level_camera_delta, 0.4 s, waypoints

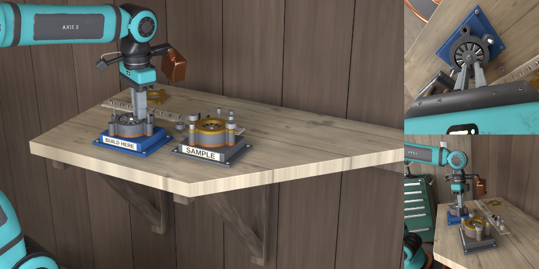R -165 637 1525, 0 100 0, -51 0 86, 15. Camera 712, -1 42 91, 100 2 0

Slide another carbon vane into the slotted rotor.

R514484509500495499500
